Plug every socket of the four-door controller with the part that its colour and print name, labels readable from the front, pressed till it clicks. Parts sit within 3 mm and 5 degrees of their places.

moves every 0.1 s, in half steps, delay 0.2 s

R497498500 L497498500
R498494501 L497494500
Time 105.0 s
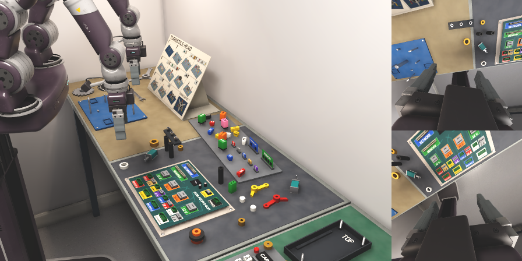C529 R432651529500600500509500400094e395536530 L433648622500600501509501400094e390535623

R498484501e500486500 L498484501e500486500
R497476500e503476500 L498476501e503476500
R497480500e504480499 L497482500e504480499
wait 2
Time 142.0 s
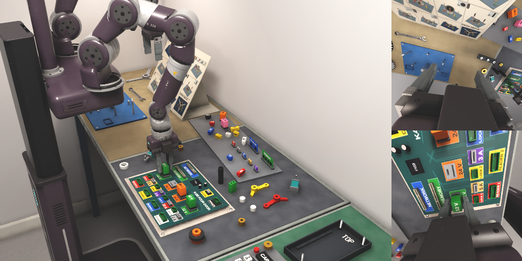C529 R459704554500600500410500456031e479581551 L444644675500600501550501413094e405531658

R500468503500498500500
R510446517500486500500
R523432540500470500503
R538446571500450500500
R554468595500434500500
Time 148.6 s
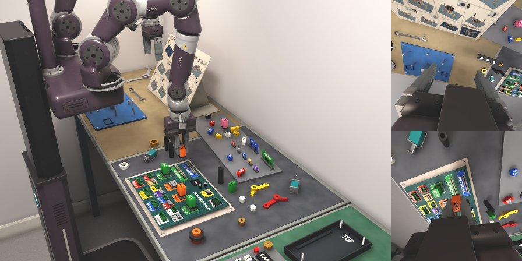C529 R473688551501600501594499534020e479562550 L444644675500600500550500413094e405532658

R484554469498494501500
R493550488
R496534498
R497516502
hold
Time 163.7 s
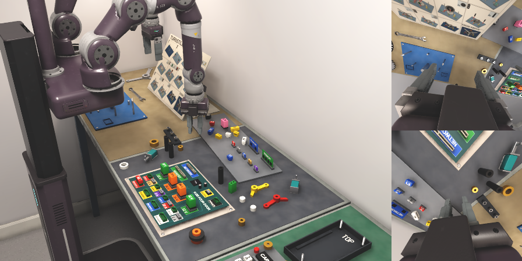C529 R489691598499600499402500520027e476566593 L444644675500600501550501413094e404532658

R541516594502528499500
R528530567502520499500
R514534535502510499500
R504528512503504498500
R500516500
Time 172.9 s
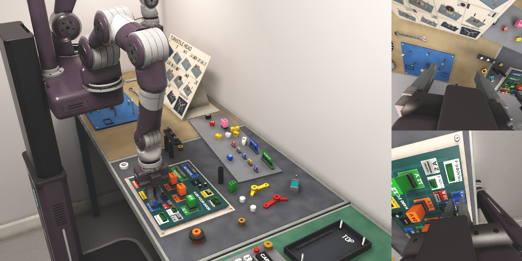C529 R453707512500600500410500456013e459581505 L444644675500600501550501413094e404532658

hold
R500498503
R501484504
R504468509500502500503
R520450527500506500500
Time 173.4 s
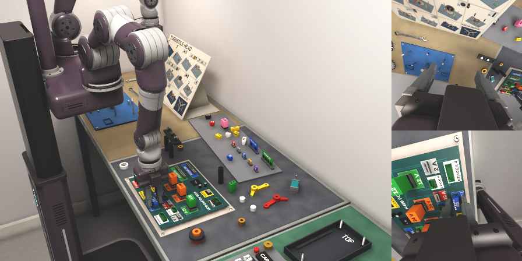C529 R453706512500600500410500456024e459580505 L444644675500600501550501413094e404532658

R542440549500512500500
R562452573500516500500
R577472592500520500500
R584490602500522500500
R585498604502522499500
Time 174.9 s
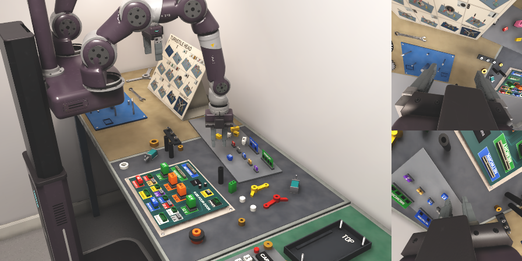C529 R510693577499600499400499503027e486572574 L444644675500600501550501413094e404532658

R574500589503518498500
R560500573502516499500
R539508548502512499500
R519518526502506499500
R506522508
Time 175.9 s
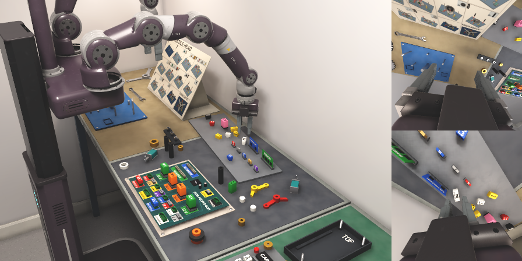C529 R534698605500600500403500524027e489591589 L444644675500600501550501413094e404532658

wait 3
R498498497
hold
hold
R497496500500502500500
hold
R497504500
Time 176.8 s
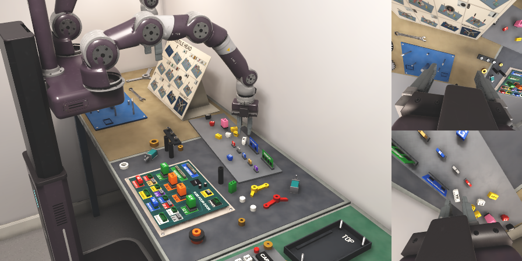C529 R534698605500600500403500524027e489591589 L444644675500600500550501413094e404532658

R497518500
R498526501
R498530501
R497528500
R497522500
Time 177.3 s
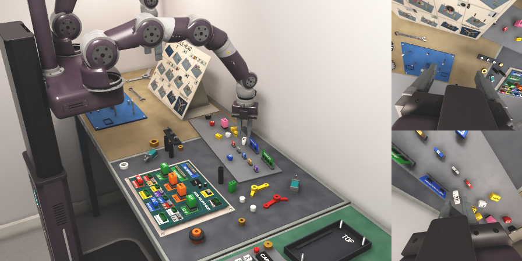C529 R534703605499600500403500524027e489596589 L444644675500600500550501413094e404532658

R497512500
hold
hold
hold
R497498500500500500473
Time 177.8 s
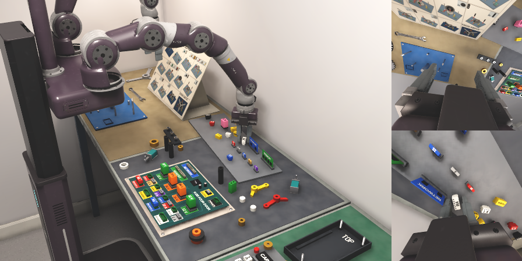C529 R534707605500600500403500524027e489600589 L444644675500600501550501413094e404532658

hold
hold
hold
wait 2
R494482492500498500500
R484464479500494500500
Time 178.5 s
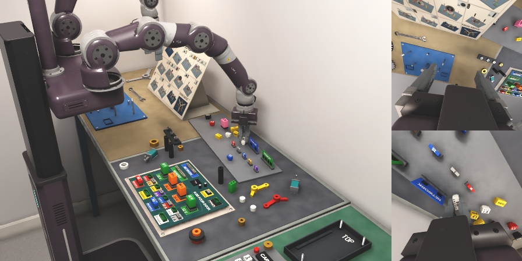C529 R534707605500600500403500524013e489600589 L444644675500600500550501413094e404532658

R468442454500490500500
R450426427500486500500
R435434404500482500500
R423454388498480501500
R421478384497480502500
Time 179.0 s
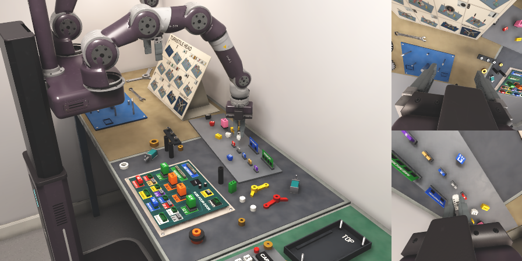C529 R524693590501600501401501514013e487578580 L444644675500600500550501413094e404532658

R420492383497480502500
R421498384498480501500
R421498384498480501500
R420498383498480501500
R417498382498480501500
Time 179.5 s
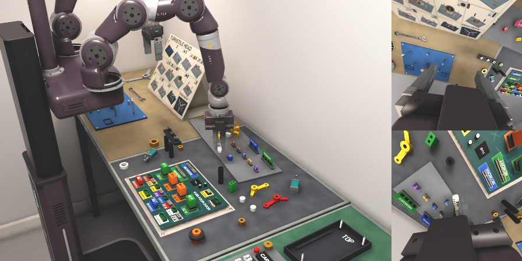C529 R505690562501600501400501496013e484568564 L444644675500600500550501413094e405532658

R418498384498480501500e482490396 Le500502500
R418498384498480501500e473494393
R421500387500480500500e445500394 Le503498500
R424498385500478500500e427500400
R424496382500478500500
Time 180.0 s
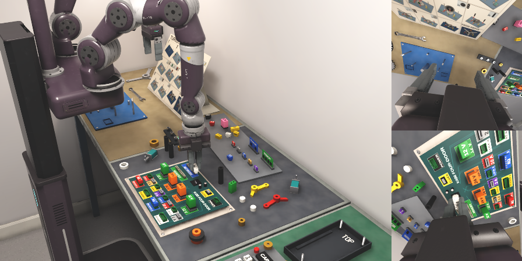C529 R483691532500600500402500478013e479565537 L444644675500600500550501413094e404532658

R427496385498480501500
R437502395498482501500
R447512412498484501500
R466534441498488501500
R483550468
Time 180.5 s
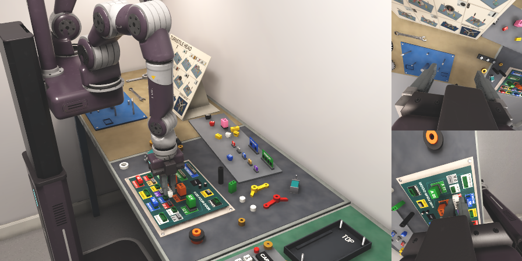C529 R464692503501600501408501460013e461566510 L444644675500600500550501413094e405532658

R494548485
R496532495
R498514501
R498502501
hold
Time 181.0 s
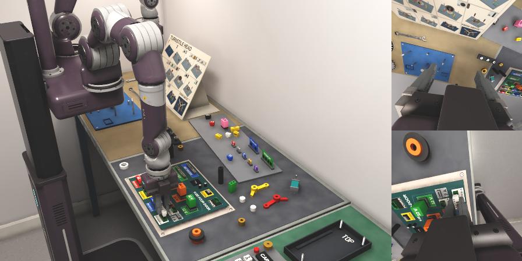C529 R460703497500600500410500457013e456577504 L444644675500600501550501413094e405532658

hold
R498500501
hold
hold
hold
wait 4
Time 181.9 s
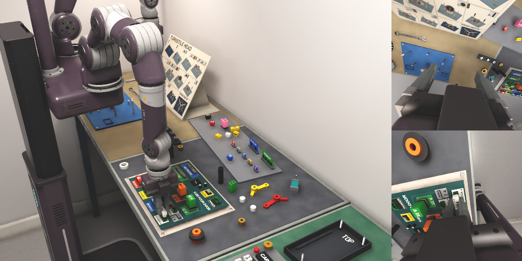C529 R460703497500600500410500457013e456577504 L444644675500600501550501413094e405532658

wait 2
R500502503
R500508503500498500500
R498510501
R497508502
R497506502
R497510502
hold
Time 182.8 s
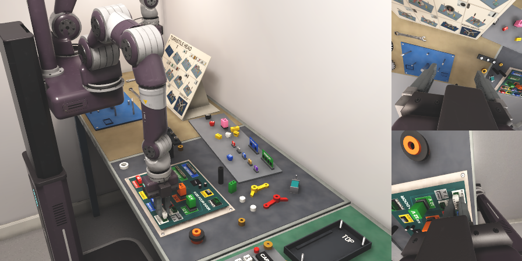C529 R460705497500600500410500456013e456579504 L444644675500600501550501413094e405532658

hold
R497506500
R499502498
R500502500
R501502502
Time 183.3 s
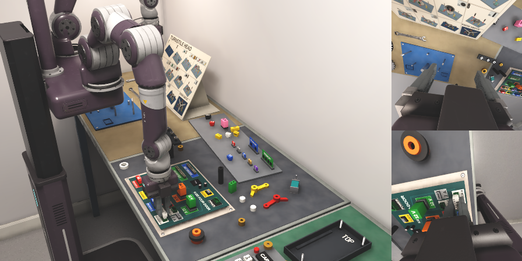C529 R460705497500600501410500456013e456579503 L444644675500600501550501413094e405532658

R501502504
R498504504499500498500
R495504504
R494504502
R496508501
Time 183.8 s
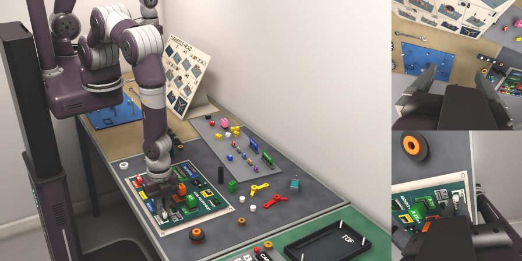C529 R460705497500600500410500456013e456579504 L444644675500600501550501413094e405532658

R498510501
hold
hold
hold
R500506503
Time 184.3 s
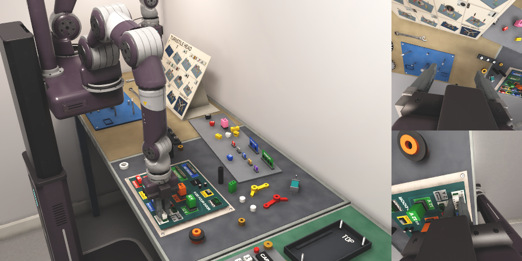C529 R460706497500600500410500456013e456580504 L444644675500600501550501413094e405532658

R500512503
R500516503
R500522503
hold
hold
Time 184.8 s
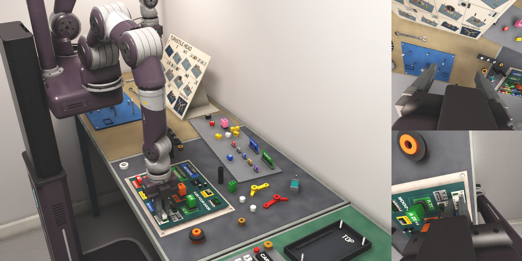C529 R460706497500600500410500456013e456581504 L444644675500600500550500413094e405532658

R498512501
R498506501
R498500501
R498496501
R498494501
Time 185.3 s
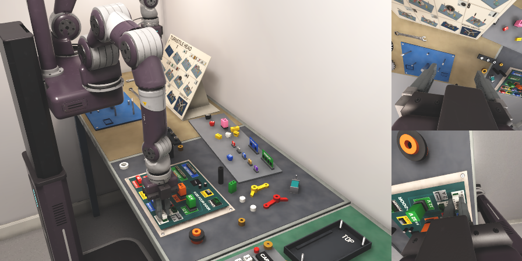C529 R460706497500600500410500456013e456581504 L444644675500600501550501413094e405532658

hold
hold
R498496501499500498511
R498498501
hold
R498498504
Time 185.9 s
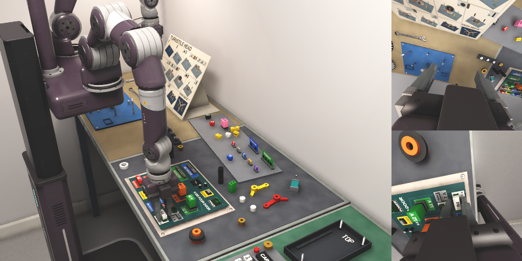C529 R460706497500600499410500456024e455580505 L444644675500600501550501413094e405532658

R500486507
R505470514500496500500
R516448535500488500500
R528438561500478500500
R541454592500472500500
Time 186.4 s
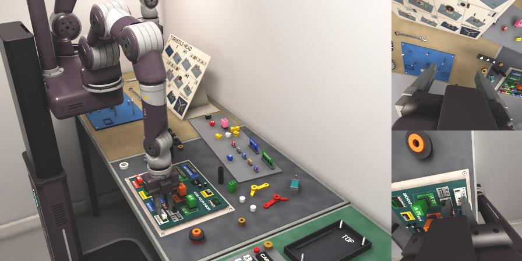C529 R462700500500600500412500452024e457574508 L444644675500600501550501413094e405532658

R551476614503466500500
R557490622503464500500
R558498624502464499500
R555502624502464499500
R555502626502464499500
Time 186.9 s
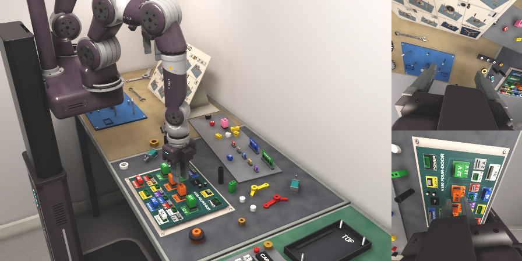C529 R476693526499600500428499430024e467567528 L444644675500600501550501413094e405532658

R553502625502464499500
R551502619502466499500
R538504594502474499500
R522504563502482499500e541502552 Le500502500
R516502548502486499500e537502540 Le500504500
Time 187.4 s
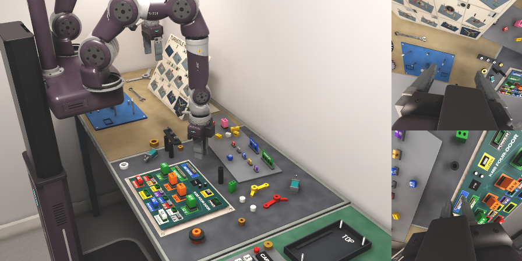C529 R493693560500600499455499411024e482567561 L444644675500600501550501413094e405532658

R516502545502486499500
R519502546502486499500
R529502568502480499500
R543500600502470499500
R554500619502466499500
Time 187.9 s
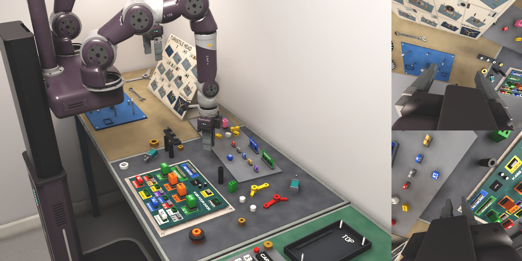C529 R499693571500600499467499406024e487568570 L444644675500600501550501413094e404532657

R559498626503464500500
R559498626503464500500
R561498624502464499500
R559498618502464499500
R556498615502464499500
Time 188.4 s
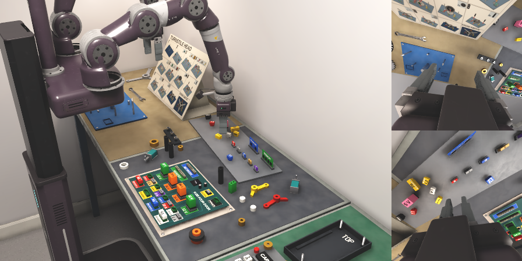C529 R516693607500600499502499400024e485576593 L444644675500600501550501413094e404532657

R544506595503470500500
R532514566503478500500
R519520538502486499500
R508520514
R500514500
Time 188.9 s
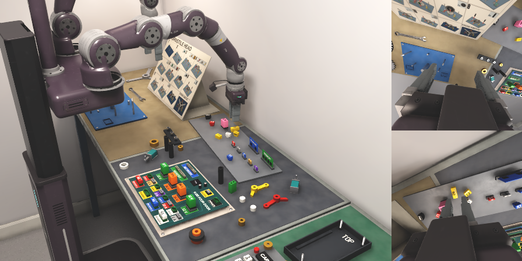C529 R527696629499600499525499403024e483593603 L444644675500600500550501413094e404532657

hold
R499500498502500499500
hold
hold
R499506498
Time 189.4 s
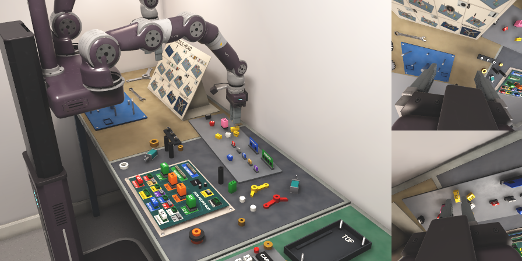C529 R527698629500600500526500403024e484595603 L444644675500600500550501413094e404532657

R499518498
R499526498
R499532498
R499526498
R496520498
